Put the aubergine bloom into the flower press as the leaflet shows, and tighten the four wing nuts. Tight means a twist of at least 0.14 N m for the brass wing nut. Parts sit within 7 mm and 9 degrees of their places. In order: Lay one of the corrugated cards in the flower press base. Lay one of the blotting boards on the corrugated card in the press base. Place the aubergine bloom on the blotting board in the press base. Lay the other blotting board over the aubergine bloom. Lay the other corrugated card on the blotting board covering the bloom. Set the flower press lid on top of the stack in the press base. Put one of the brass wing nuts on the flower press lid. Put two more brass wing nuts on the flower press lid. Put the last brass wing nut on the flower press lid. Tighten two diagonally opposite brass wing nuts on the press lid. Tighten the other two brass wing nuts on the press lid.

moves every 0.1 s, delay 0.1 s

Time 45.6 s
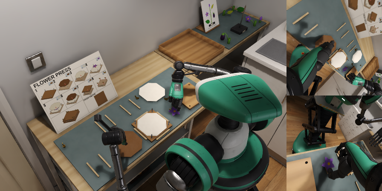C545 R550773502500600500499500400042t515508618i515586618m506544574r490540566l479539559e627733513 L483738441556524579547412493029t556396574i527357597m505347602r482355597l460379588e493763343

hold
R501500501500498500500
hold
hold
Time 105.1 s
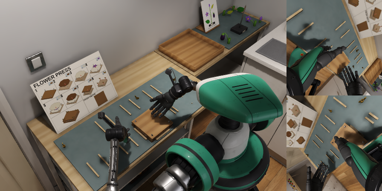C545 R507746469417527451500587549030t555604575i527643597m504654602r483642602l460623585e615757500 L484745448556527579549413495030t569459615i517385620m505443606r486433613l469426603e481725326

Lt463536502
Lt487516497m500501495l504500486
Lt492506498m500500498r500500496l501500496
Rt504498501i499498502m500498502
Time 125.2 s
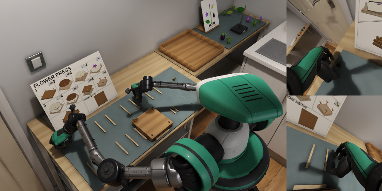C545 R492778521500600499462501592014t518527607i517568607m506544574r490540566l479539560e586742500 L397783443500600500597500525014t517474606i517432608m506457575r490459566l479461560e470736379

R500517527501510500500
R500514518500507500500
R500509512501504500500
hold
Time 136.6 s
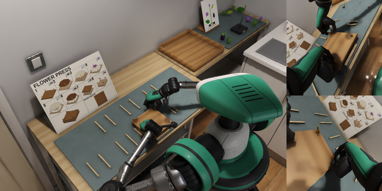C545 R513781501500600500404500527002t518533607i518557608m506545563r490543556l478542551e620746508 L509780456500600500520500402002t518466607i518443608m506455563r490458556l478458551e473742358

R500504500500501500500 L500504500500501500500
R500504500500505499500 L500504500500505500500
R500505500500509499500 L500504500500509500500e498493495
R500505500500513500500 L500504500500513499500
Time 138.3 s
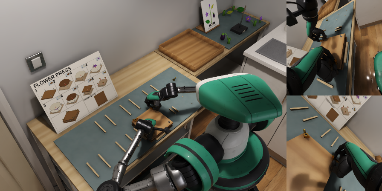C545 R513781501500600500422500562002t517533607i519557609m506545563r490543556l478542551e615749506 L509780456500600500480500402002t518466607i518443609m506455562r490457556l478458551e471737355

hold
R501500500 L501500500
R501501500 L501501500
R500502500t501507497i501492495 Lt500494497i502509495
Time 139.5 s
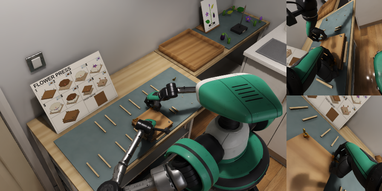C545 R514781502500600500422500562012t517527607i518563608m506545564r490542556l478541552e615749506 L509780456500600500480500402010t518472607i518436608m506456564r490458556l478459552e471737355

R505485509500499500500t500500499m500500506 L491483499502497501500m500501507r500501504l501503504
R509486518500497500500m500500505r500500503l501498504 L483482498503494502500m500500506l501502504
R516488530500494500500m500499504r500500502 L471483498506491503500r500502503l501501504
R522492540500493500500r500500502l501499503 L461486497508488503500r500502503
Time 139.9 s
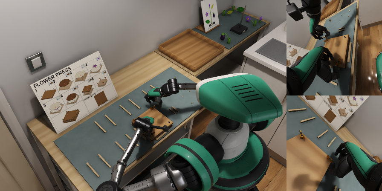C545 R516775506500600500420500560016t517526607i517568608m506544572r490540562l478540557e620745508 L504773456498600503485503401014t517474607i517432608m506457573r490459561l479461557e471733351

R527497547500492500500r500500502e536483506 L453488496509486504500r500501503
R528499550501491500500m500500501r500500502e536482504 L450489496510485504500l500500501
R528499552501491500500r500500502 L448490497510484505500r500499501
R528499553500491500500l500500501 L448490496510484505500r500499501
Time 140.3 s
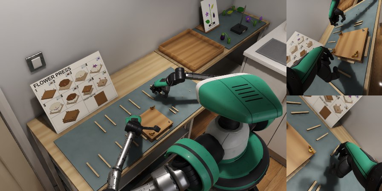C545 R527774526500600500414500550015t517526607i517568608m506543574r490540565l479539559e633739510 L485768455491598515504516401014t517473607i517432608m506457574r490461565l479461559e473726340

R529500553500491500500 L448491496510484505500r500499501
R529500552500491500500 L448490496511484505500
R528502550500491500500i500499500 L452491496510485505500
R526504549500491500500 L456492497509487505500
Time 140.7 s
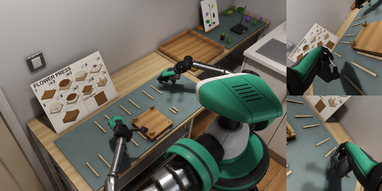C545 R538774547500600500408500539015t517526607i517568608m506543574r490540566l478539560e640735510 L463764454480594526524530408014t517473607i517432608m506457574r490460566l479461560e475722333

R524509545501492500500 L466494498507490504500
R522513540501492500500 L476496499505492502500
R518517533501494500500 L487497499
R514517526501495500500 L495498499501498501500
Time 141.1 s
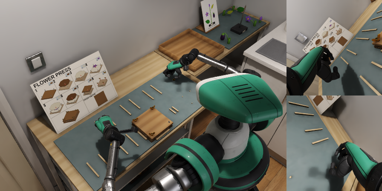C545 R548778564500600500404500528015t517526607i517567608m506543574r490540566l478539560e638735510 L450761453472591531535540415014t517473607i517432608m506457574r490460566l479461560e476722332

R510514517
R507509510500498499500
R503504505
hold
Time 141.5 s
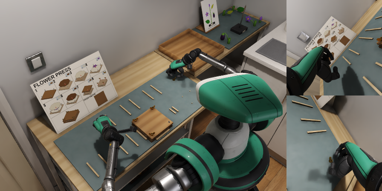C545 R552783571500600500403500525015t517526607i517567608m506543574r490540566l478539560e636737510 L450761453471591531535540415014t517473607i517432608m506457574r490460566l479461560e476722332

hold
hold
hold
R500502500
R499504501500501501500
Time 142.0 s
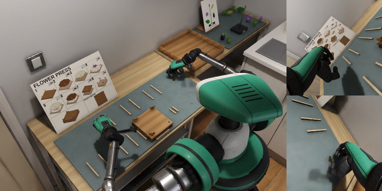C545 R552783571501600500403501525015t517526607i517567608m506543574r490540566l478539560e636737510 L450761453471591531535540415014t517473607i517432608m506457574r490460566l479461560e476722332

R499508501
R499511501
R499513501
R500514501501501500500
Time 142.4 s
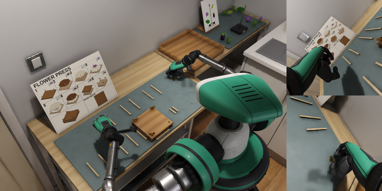C545 R551788572500600500403500525015t517526607i517567608m506543574r490540566l478539560e635738510 L450761453471591531535540415014t517473607i517432608m506457574r490460566l479461560e476722332

R500511500
R500509500
R499505500
R500503500
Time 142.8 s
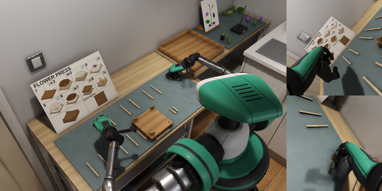C545 R551791572500600501403499526015t517526606i517567607m506543574r490540566l478539560e635739509 L450761453471591531535540415014t517473607i517432608m506457574r490460566l479461560e476722332

R500502499t500501500
Ri500501500
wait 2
R500501500t501500500
Ri500500501
R500500500
R500499499t501503500i500498501
Rt500505500i500496500
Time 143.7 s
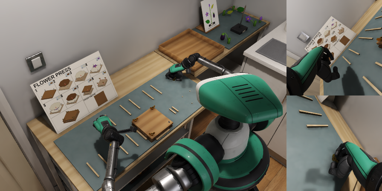C545 R551791572500600501403499526013t518527606i517567608m506543574r490540566l478539560e635739509 L450761453471591531535540415014t517473607i517432608m506457574r490460566l479461560e476722332

Ri500495500
Rt500503500i501495500
Ri501495500
Rt500502500i501495500
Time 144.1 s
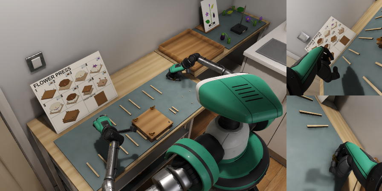C545 R551791572500600501403500526006t518532606i518561608m506543574r490540566l478539560e635739509 L450761453471591531535540415014t517473607i517432608m506457574r490460566l479461560e476722332

Rt500502500i500495500
Rt500503500i500495500
Rt500500499i500499499l501500499
Rt501502498i501497498m500500497r500500498l501500497
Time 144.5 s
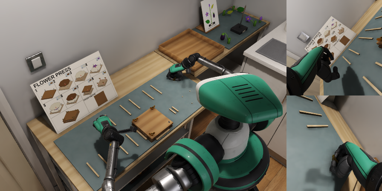C545 R551791572500600501403499526003t517533607i518558608m506543574r490540566l479539560e635739509 L450761453471591531535540415014t517473607i517432608m506457574r490460566l479461560e476722332

Rr500500497
Rt500504499i500496499m500500497r500500497l501500497
Rm500500497r500500497
Ri501496498m500500497r500500497l500500498
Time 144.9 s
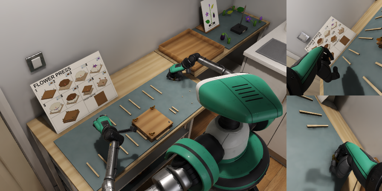C545 R551791572500600501403499526002t518533606i518557608m507543570r490540562l479539556e635739509 L450761453471591531535540415014t517473607i517432608m506457574r490460566l479461560e476722332

Rm500500497r500500497l500500498
hold
Rt501506497i501494497m500500497r500501498l500501498
R500498500t501509496i501491495
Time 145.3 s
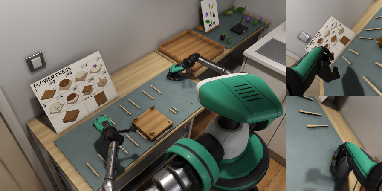C545 R551791572500600501403500526002t518534606i519557608m507544567r490540559l479540554e635739509 L450761453471591531535540415014t517473607i517432608m506457574r490460566l479461560e476722332

R500495500m500500497r500501498l500501498
R500490500i502490495m500501498r500501498
R500485498t501510495m500501498l500501499e503492502
R500480495r500501499l500501499e506491502
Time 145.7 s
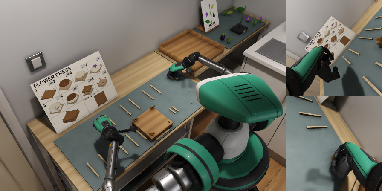C545 R551788571500600501403500526002t518534606i519557608m507544564r490541557l478541552e636738510 L450761453471591531535540415014t517473607i517432608m506457574r490460566l479461560e476722332

R499476489e509490502
R497475480
R495477470r499501499
R494482460 L500499500
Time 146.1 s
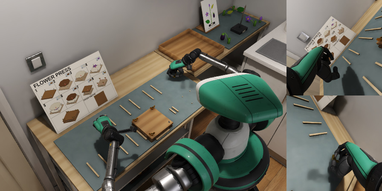C545 R550778564500600501404499526002t518534606i519557608m507545563r490542556l478542551e641734510 L450761453471591531535540415014t517473607i517432608m506457574r490460566l479461560e476722332

R493488452
R492493447499500500500
R492498444
R492499443
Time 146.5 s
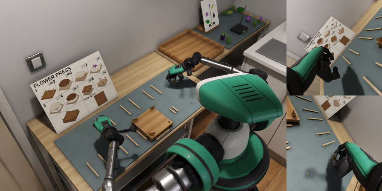C545 R547775544500600501404500527002t517534606i519557608m507545563r490542556l478542551e649732507 L450761453471591531535540415014t517473607i517432608m506457574r490460566l479461560e476722332

R491499443
R491499443
R491499443
R492499443
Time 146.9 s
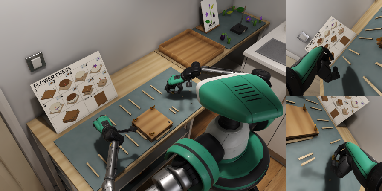C545 R543775520500600501404500527002t517534606i519557608m507545563r490542556l478542551e651732506 L450761453471591531535540415014t517473607i517432608m506457574r490460566l479461560e476722332

R491499443e492505502
R491499444e488509502
R491500447500501500500
R493502452
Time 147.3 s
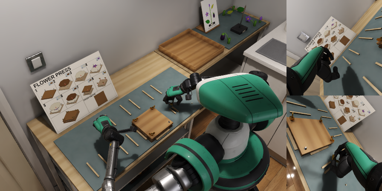C545 R540775498500600501404499527002t517534606i519557608m507545563r490542556l478542551e647736507 L450761453471591531535540415014t517473607i517432608m506457574r490460566l479461560e476722332

R494503460499500500500
R495504469
R497504478
R498503486
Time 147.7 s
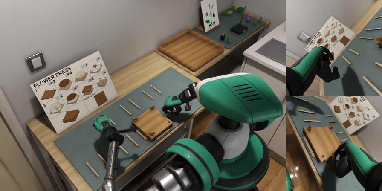C545 R537776484500600500404500527002t517534606i519557608m507545563r490542556l478542551e641742506 L450761453471591531535540415014t517473607i517432608m506457574r490460566l479461560e476722332

R499502493
R500501497
hold
hold
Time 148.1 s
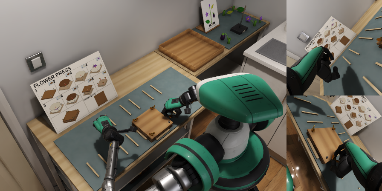C545 R537777482500600500404500527002t517534606i519557608m507545563r490542556l478542551e640743506 L450761453471591531535540415014t517473607i517432608m506457574r490460566l479461560e476722332

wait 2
R499500498
R498501496
R496502492
R496504490
R496504491
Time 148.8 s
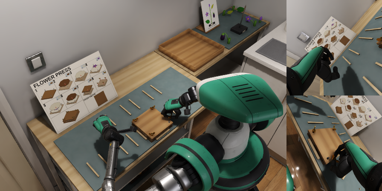C545 R536778480500600500404500527002t517534606i519557608m507545563r490542556l478542551e638745506 L450761453471591531535540415014t517473607i517432608m506457574r490460566l479461560e476722332

R497504493
R498503497
R500503499
R500503500
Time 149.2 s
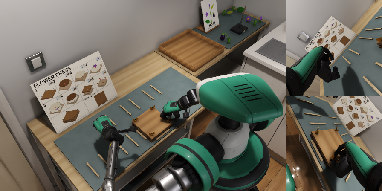C545 R535779478500600500404500527002t517534606i519557608m507545563r490542556l478542551e636746505 L450761453471591531535540415014t517473607i517432608m506457574r490460566l479461560e476722332

R500504499
R500504500
R500503500
hold
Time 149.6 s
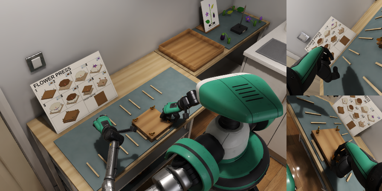C545 R535781478500600500404500527002t517534606i519557608m507545563r490542556l478542551e636747505 L450761453471591531535540415014t517473607i517432608m506457574r490460566l479461560e476722332

hold
hold
hold
Rt502509496i501490494r500501500
hold
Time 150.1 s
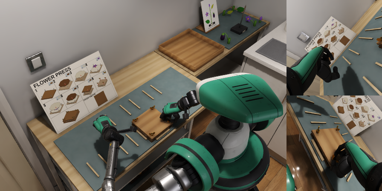C545 R535781478500600500404500527002t518534606i518557608m507545563r490543556l478542551e636747505 L450761453471591531535540415014t517473607i517432608m506457574r490460566l479461560e476722332

hold
R501500500
R500501500
R500503500
R500504500500501500500
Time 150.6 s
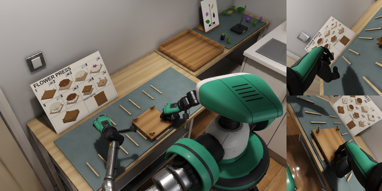C545 R535781478500600500404500527002t518534607i518557608m507545563r490543556l478542551e637747505 L450761453471591531535540415014t517473607i517432608m506457574r490460566l479461560e476722332

R501504500500505500500
R501504500500509500500
R501504500500514500500
R502504500500517499500
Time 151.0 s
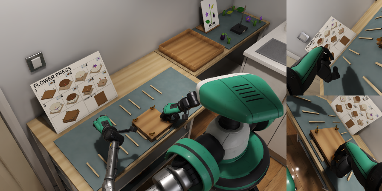C545 R535782478499600501406499535002t518534606i518557608m507545563r490543556l478542551e635749504 L450761453471591531535540415014t517473607i517432608m506457574r490460566l479461560e476722332

R502504500499518499500
R502503500499517499500
R502502500500515500500e489507498
R502501500500512500500
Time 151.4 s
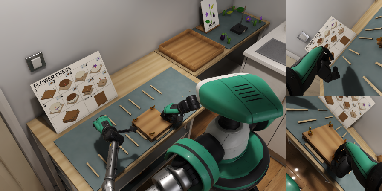C545 R535782478499600500417499556002t518534606i518557608m507545563r490543556l478542551e630753502 L450761453471591531535540415014t517473607i517432608m506457574r490460566l479461560e476722332

R502499500500507499500
R501497500
hold
R501497500
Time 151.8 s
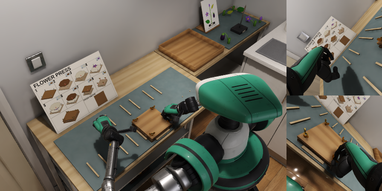C545 R535781478500600500422500562002t518534607i518557608m507545563r490543556l478542551e628754502 L449761453471591531535540415014t517473607i517432608m506457574r490460566l479461560e476722332

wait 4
R501499500
R501500500
R501501500t500507497i502492495
R501501500t500502499i501497499
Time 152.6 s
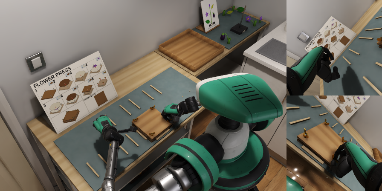C545 R535781478500600501422500562002t519534607i519557608m507545563r490543556l478542551e628754502 L450761453471591531535540415014t517473607i517432608m506457574r490460566l479461560e476722332

R501502500t500499500i500501500
Rt500498500
Rt500498501i499502500
R500499500t500497500i499502500
R500497500t500495500i499507499m500500502r500499501l500499501
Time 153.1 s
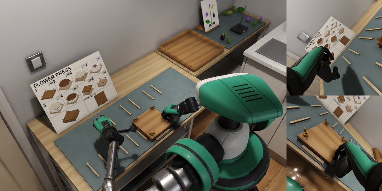C545 R536782478500600501422500562006t519532607i518559609m507545563r490543556l478542551e628754502 L450761453471591531535540415014t517473607i517432608m506457574r490460566l479461560e476722332

R500493500t499494499i499508499m500499506r500500503l500500503
R500490500t499497500m500498507r500498506l500499503 L501500500
R501487500500499500500t499499500m500499507r500499503l501498506 L504501503499502499500
R501485499500497500500m500500505r500497504 L509502506497504499500
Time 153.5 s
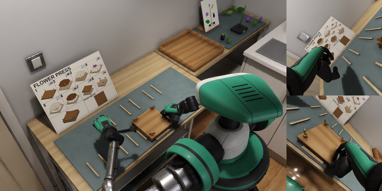C545 R536779478500600501422500562014t518526607i517567608m507543570r490541561l478541554e627753503 L450761453471591531535540415014t517473607i517432608m506457574r490460566l479461560e476722332

R501487499500495500500r500498503l500500503 L516504512495507498500
R501490499500493500500r500499503l501500502 L523507517493510496500e492509519
R502495500500491500500 L529510522491512495500
R503498500500489500500m500500501r500501502 L534510524489514495500
